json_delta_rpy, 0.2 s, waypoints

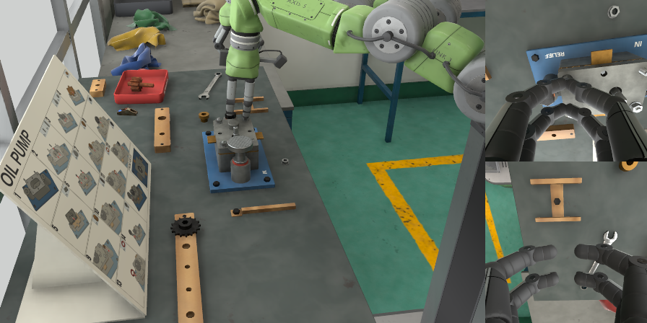R 444 -432 110, 0 0 -100, 100 1 0, 18, tips 18 -17 131, 18 17 130, -18 17 130, -18 -17 130. L 477 -166 94, 10 -2 -99, 15 99 0, 0, tips 18 6 146, 18 -7 147, -18 -5 146, -18 5 146. Base. Camera 584 834 606, -10 -84 -54, -99 12 -2

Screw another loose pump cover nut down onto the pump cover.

{"right": {"position": {"x": 0.4, "y": -0.8, "z": -0.1}, "rotation": {"roll": -0.5, "pitch": 0.1, "yaw": -0.1}, "thumb": {"thumb_x": 0.0, "thumb_y": -0.3, "thumb_z": -0.1}, "index": {"index_x": 0.0, "index_y": -0.5, "index_z": 0.0}, "middle": {"middle_x": 0.0, "middle_y": -0.5, "middle_z": 0.2}, "ring": {"ring_x": 0.0, "ring_y": 0.5, "ring_z": 0.0}}, "left": {"position": {"x": -5.2, "y": -9.4, "z": -2.0}, "rotation": {"roll": 0.0, "pitch": 0.2, "yaw": -37.6}, "thumb": {"thumb_x": 0.2, "thumb_y": -22.0, "thumb_z": -12.3}, "index": {"index_x": 0.0, "index_y": 29.6, "index_z": -19.6}, "middle": {"middle_x": 0.0, "middle_y": 29.5, "middle_z": -19.6}, "ring": {"ring_x": 0.0, "ring_y": -28.6, "ring_z": -18.6}}, "base": {"forward": 0.1, "left": 0.1, "turn_left": 0.0}}
